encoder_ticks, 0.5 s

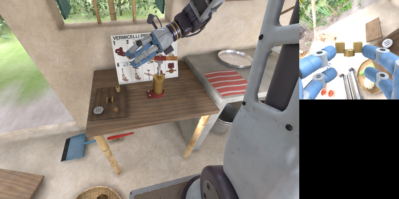R joints 10 18 114 59 84 -2, 738 138 333, -11 88 -46, 77 -21 -60, 34, tips 19 -25 147, 18 26 147, -18 30 147, -18 -27 147. Torso joints 356. Camera 309 173 568, 68 -15 -72, -21 -98 0
2164,2249,3346,2714,3006,2029,34,19,-25,147,18,26,147,-18,30,147,-18,-27,147,356

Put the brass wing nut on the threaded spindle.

2317,2370,3362,2953,3195,1533,19,19,-21,145,18,20,145,-18,30,147,-18,-27,147,356
